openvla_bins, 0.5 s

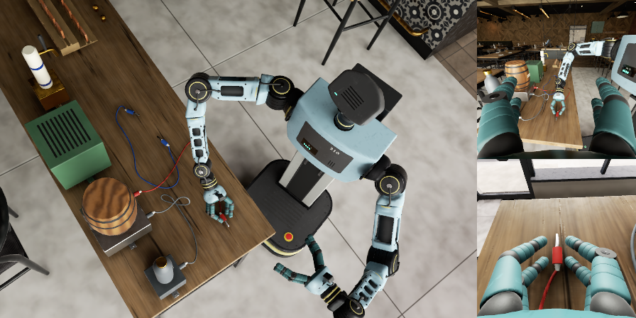R -59 223 1711, 34 87 36, -84 46 -30, 26, tips 18 -21 131, 19 21 131, -19 21 131, -19 -21 131. L 168 284 1299, -66 -69 29, 75 -56 35, 112, tips 19 66 131, 19 -66 131, -19 -66 131, -19 66 131. Base. Camera 1683, 12 -39 -91

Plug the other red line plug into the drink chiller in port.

128 128 127 128 128 128 14 128 137 128 128 120 128 128 121 128 128 136 128 128 128 128 128 128 128 255 128 128 128 128 128 128 128 128 128 128 128 128 128 128 128
